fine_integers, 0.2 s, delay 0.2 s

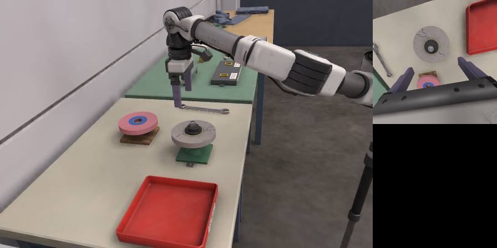R 825 20 1090, 1 -1 -100, 15 99 0, 110. Base. Camera 699 854 1467, 13 -86 -50, -99 -11 -7
82549,1966,109020,2425,31225,-74,11000,0,0,0

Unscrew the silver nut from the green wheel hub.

80466,1396,102596,2355,31218,-50,7000,-8,7,0
